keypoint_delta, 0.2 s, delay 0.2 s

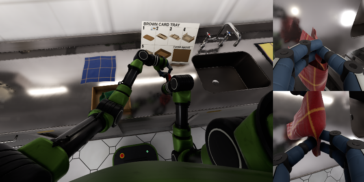R 223 654 392, 40 75 52, 84 -53 13, 1, tips 0 -11 145, 12 7 146, -12 6 146. L 205 664 493, 54 84 -3, 84 -53 12, 0, tips 0 5 146, 12 -3 146, -12 -7 149. Base. Camera 813, 0 88 48, 100 0 0

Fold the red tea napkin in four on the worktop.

R488537499535480502525481501t500510496i500494497m500493497 L488541497533470507531481507t500489495i500505498m500512495 B500500500
